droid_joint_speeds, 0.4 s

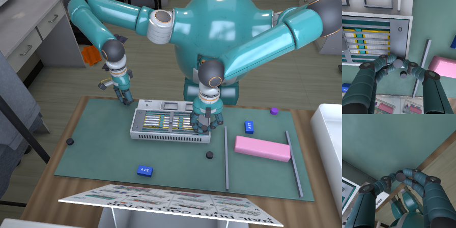R joints 110 120 -78 141 -76 79 4, 332 -351 832, 0 0 -100, -74 -68 0, 13, tips 0 -14 145, 12 17 146, -12 16 146. L joints 156 35 -113 95 -52 65 165, 465 -41 869, 0 0 -100, -3 100 0, 11, tips 0 15 145, 12 -13 146, -12 -13 146. Torso joints 321. Base. Camera 966 -76 1519, -64 -10 -76, -11 99 -3

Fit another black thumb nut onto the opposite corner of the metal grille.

[0.04, -0.08, 0.14, -0.06, 0.11, 0.13, -1.03, 1.00, 0.000, 0.000, 0.000, 0.000, 0.000, 0.000, 0.000, 0.000, 0.000, 0.00, 0.00, 0.00, 0.00, 0.00, 0.00, 0.00, 1.00, 0.000, 0.000, 0.000, 0.000, 0.000, 0.000, 0.000, 0.000, 0.000, 0.000, 0.000, 0.000, 0.000]
